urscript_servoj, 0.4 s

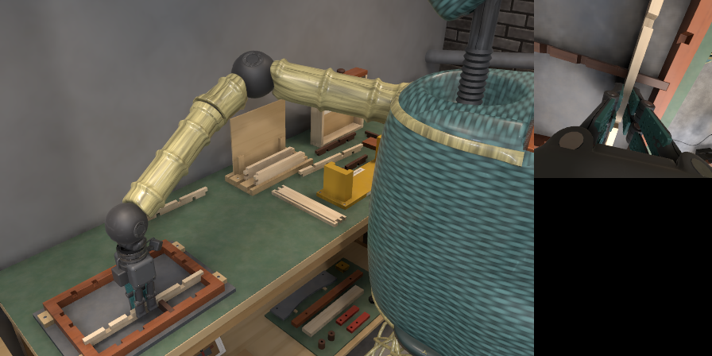R joints 100 -7 65 86 -78 -65 -166, 624 314 48, 0 -1 -100, -97 26 -1, 11. Torso joints 655. Base. Camera -78 879 876, 46 -73 -51, -85 -52 -2
servoj([1.7435, -0.1274, 1.1361, 1.5072, -1.3564, -1.1389, -2.9045])
rq_move(229)
set_torso([0.655])
set_base([0.000, 0.000, 0.0000])

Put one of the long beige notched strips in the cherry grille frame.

servoj([1.7374, -0.1291, 1.1312, 1.4982, -1.3553, -1.1376, -2.9131])
rq_move(255)
set_base([0.000, 0.000, 0.0002])
